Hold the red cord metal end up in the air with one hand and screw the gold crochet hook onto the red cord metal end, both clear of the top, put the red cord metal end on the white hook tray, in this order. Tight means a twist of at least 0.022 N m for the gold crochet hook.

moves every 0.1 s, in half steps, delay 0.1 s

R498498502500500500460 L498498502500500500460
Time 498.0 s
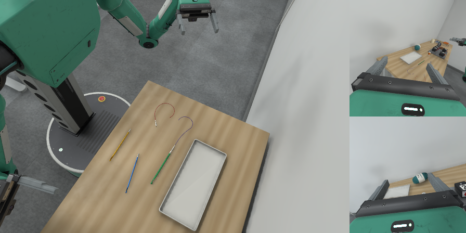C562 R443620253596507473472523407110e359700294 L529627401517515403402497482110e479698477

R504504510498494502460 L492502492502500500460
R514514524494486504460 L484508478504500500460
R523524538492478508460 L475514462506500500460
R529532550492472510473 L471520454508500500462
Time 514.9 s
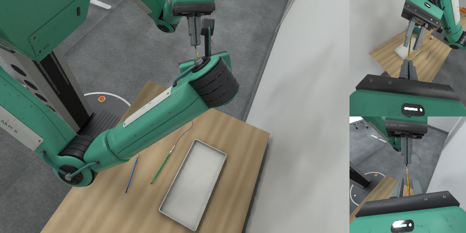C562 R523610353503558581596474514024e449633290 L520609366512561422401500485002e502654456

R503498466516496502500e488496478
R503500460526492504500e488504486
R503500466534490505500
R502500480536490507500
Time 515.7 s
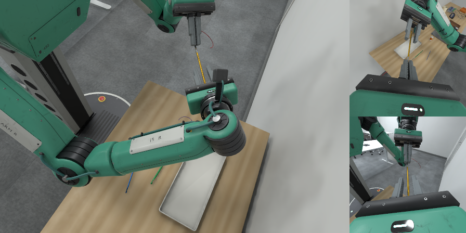C562 R525610344491523597596474515024e446638291 L520609366512561422401500485002e502654456

R498502498534490505500
R498500500522494504500
hold
hold
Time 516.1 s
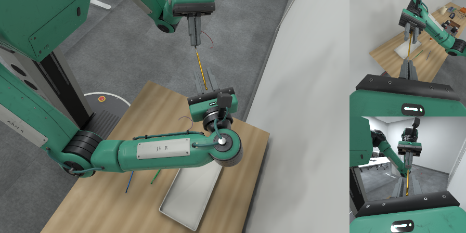C562 R525611343485500599595474515024e446643297 L520609366512562422401500485002e502654456

hold
hold
R498498500502500482494
R498498500507500460500
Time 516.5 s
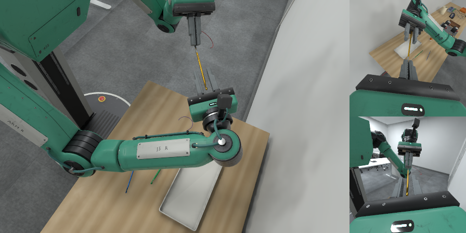C562 R525611343485500599595473515022e446643298 L520609366512561422401500485002e502654456

R496498502513500430500e502496498
R496498500517500404500
R496498498518500394500e502494496
R498500502518500392500
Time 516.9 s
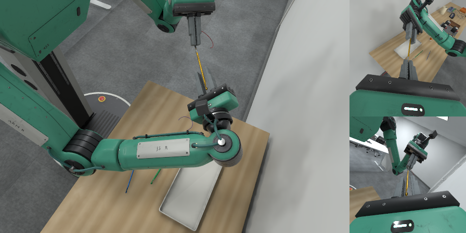C562 R525611343485499599564424509018e446643298 L520609366512561422401500485002e502654456

R498498500518500392500
R498498500517500400500
R498496500511500438500
R496498502504500478500
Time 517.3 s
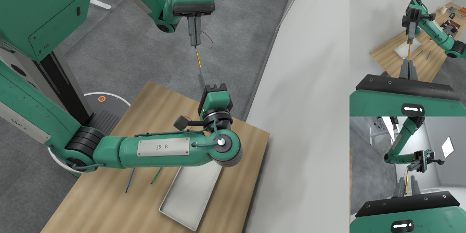C562 R525611343485500599495400499018e447644301 L520609366512561422401500485002e502654456

R496498500500500496500
hold
R498500500500500500489
R496502500502500502500
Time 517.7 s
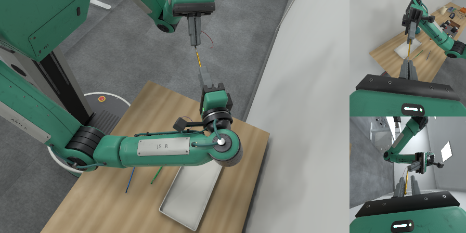C562 R525611343485500599491400498018e447644301 L520609366512561422401500485002e502654456

R494502500504502508500
R494502500497500544500
R496500500487498582500
R498500500482496602500
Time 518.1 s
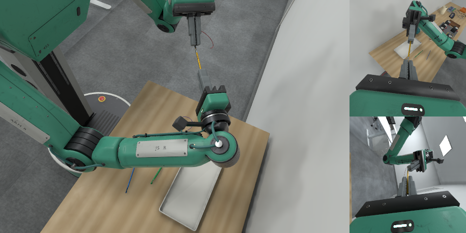C562 R525612344485497599514401499005e446645301 L520609366511562422401500485002e502654456

R496500500482496608500
R496500500480498610500
R496498500478496610500
R496498500480496610500
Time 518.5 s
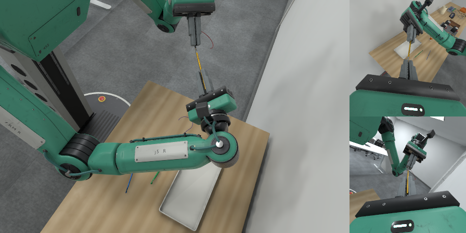C562 R525612343486496599581443509005e444643295 L520609366511562422401500485002e502654456

R496500502480496608500
R496500502480496608500
R496498500480496610500
R496498500480494610500
